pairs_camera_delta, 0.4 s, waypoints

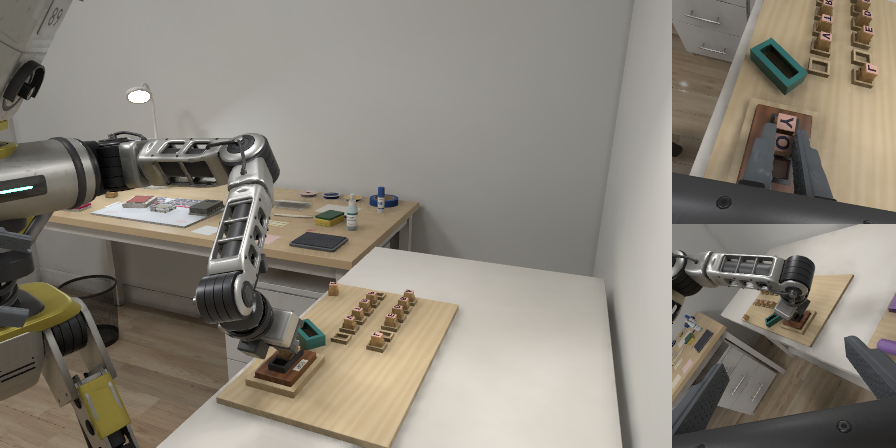R -361 60 592, 74 24 62, 37 63 -68, 110. L -82 195 855, 30 48 83, 91 11 -39, 17. Base. Camera 508, -1 -95 -30

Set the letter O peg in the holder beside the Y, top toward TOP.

R: position x=+0 y=+0 z=+0 | L: position x=+0 y=+1 z=+1 rotation rx=-0.1 ry=+0.0 rz=+0.0 grip=+15 | base forward=+0 left=+0 turn_left=+0.0
